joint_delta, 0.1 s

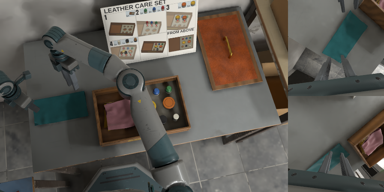R joints 96 -9 -90 46 -66 108 -74, 608 109 85, -40 -2 -92, -68 -67 31, 30. L joints 119 52 -113 112 111 -83 9, 534 288 93, -6 -7 -100, -71 -70 9, 38. Torso joints 518. Base. Camera 145 -124 1264, 29 -6 -95, -17 -99 1

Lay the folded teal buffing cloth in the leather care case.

R499501511515490489432505 L525513492565458523637500 B500500500
